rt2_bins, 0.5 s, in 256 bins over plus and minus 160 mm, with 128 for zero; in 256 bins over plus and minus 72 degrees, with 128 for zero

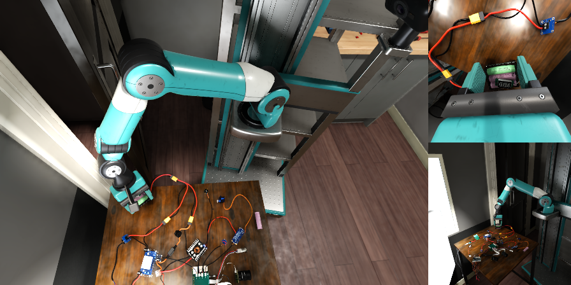R 529 -448 730, 25 29 -92, 76 -64 0, 62. Camera 710 -221 1462, -53 -1 -85, -14 99 7

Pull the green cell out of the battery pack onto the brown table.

0 129 130 122 103 149 125 86
